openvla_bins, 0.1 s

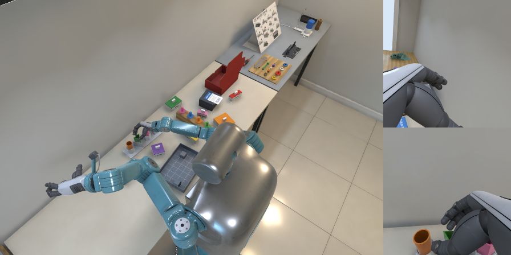R -327 52 1526, -62 72 31, -54 -68 50, 32, tips 15 22 125, 21 69 125, 4 69 125. L -450 174 906, -59 -18 78, 73 -52 44, 96, tips 15 12 123, 21 -106 124, 4 -106 125. Base. Camera 1381, 3 -61 -79

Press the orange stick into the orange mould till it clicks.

146 121 130 127 134 134 84 128 128 128 128 128 128 128 128 128 128 128 128 128 128 128 255 128 128 128 128 128 128 128 128 128 128 128 128
